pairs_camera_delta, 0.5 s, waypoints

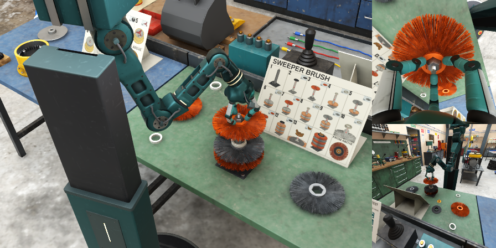R 184 -25 1495, 6 74 67, -98 -9 19, 41, tips 0 -28 150, 25 15 151, -26 15 151. Base. Camera 1217, -7 -74 -66

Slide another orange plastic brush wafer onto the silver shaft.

position x=+6 y=+53 z=+47 rotation rx=+0.0 ry=+0.1 rz=-0.1 grip=-15 thumb thumb_x=+0 thumb_y=+26 thumb_z=-13 index index_x=-34 index_y=-20 index_z=-22 middle middle_x=+35 middle_y=-20 middle_z=-23
